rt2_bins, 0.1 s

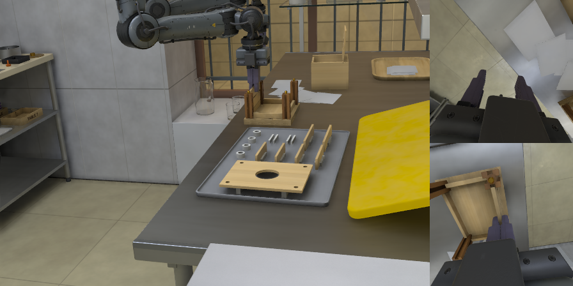R 386 -108 92, -1 0 -100, -95 30 1, 5. L 436 289 142, 0 1 -100, 38 -92 0, 56. Base. Camera 264 -1773 523, -1 94 -34, 100 -2 -7

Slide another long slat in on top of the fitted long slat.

0 128 128 128 128 128 128 185 128 128 128 128 128 128 103 128 128 128
